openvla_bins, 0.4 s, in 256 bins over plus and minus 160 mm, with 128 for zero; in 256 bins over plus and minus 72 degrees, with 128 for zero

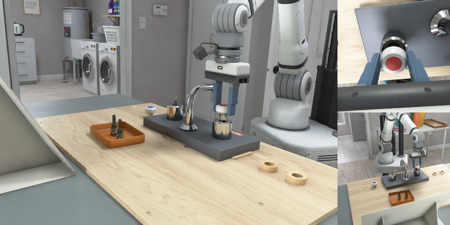R 143 -10 830, -2 97 26, -59 -22 78, 41. Camera 1117, 3 -97 -26

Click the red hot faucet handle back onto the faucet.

128 128 128 128 128 128 138
